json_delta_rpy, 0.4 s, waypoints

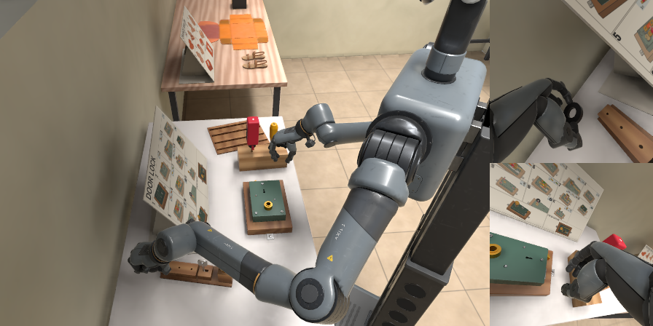R 423 -55 143, 1 1 -100, 98 18 1, 24, tips 17 26 124, 25 67 125, 6 67 125, -13 40 67. L 532 496 104, 1 0 -100, -97 -25 -1, 22, tips 17 -20 108, 26 -72 109, 6 -44 66, -13 -41 59. Base. Camera 23 803 1005, 40 -61 -69, -84 -54 -1

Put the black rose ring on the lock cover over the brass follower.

{"right": {"position": {"x": 0.8, "y": -0.6, "z": 0.0}, "grip": 0.26, "thumb": {"thumb_x": -0.1, "thumb_y": -0.8, "thumb_z": 0.0}, "index": {"index_x": 0.1, "index_y": -0.2, "index_z": 0.0}, "ring": {"ring_x": 0.0, "ring_y": 0.0, "ring_z": 0.1}}, "left": {"position": {"x": -67.7, "y": -78.4, "z": 48.2}, "rotation": {"roll": -0.4, "pitch": 0.3, "yaw": -14.9}, "grip": 0.08, "thumb": {"thumb_x": 1.1, "thumb_y": -2.6, "thumb_z": -1.2}, "index": {"index_x": 0.1, "index_y": 3.4, "index_z": -0.9}, "middle": {"middle_x": 0.0, "middle_y": 0.0, "middle_z": -0.2}, "ring": {"ring_x": 0.1, "ring_y": -0.1, "ring_z": -0.1}}, "base": {"forward": -0.1, "left": 0.0, "turn_left": 0.0}}
